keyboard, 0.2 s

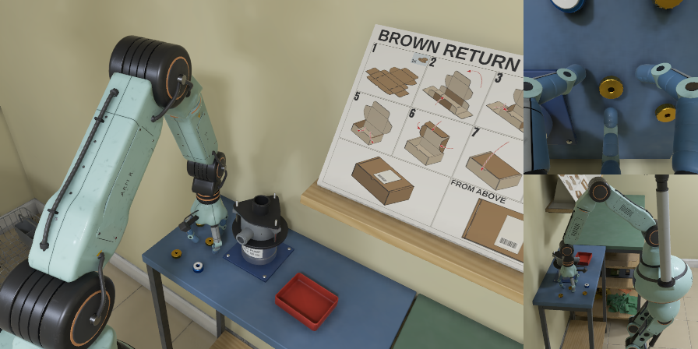R -111 817 801, 0 100 0, -42 0 91, 60, tips 0 -38 147, 33 19 146, -33 19 147. Base. Camera 834, 2 59 80, 100 -4 0

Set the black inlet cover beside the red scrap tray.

> r8
